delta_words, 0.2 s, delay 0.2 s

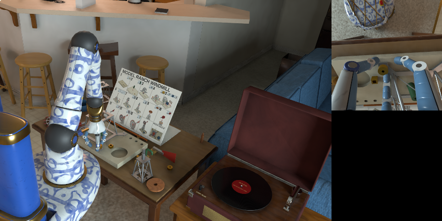R -259 947 1233, -1 100 0, -34 0 94, 40, tips 0 -27 146, 24 14 147, -26 15 147. Base. Camera 1009, 4 51 86, 100 -8 0

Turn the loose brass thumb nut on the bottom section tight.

R right 8 near 22 tipaway 0 close 1t500500500i501500500m503499499
